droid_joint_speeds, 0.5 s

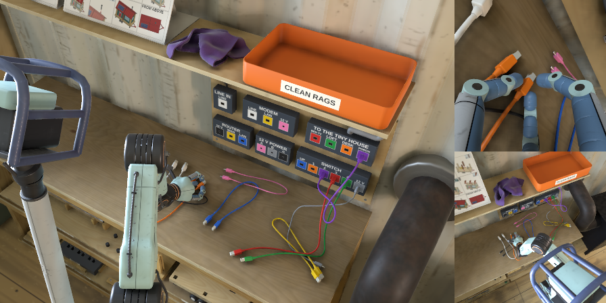R joints -33 45 114 47 -51 48, 559 222 22, 86 -9 -51, 12 -92 38, 21, tips 0 -19 146, 16 9 146, -15 9 146. Torso joints 283. Base. Camera -358 -457 1298, 61 37 -70, 52 -86 0

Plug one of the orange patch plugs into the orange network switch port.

[0.00, 0.02, -0.01, -0.01, -0.01, 0.01, 0.91, 0.000, 0.020, 0.000, -0.009, -0.004, 0.000, 0.009, -0.007, 0.000, 0.000, 0.000, 0.000, 0.000]
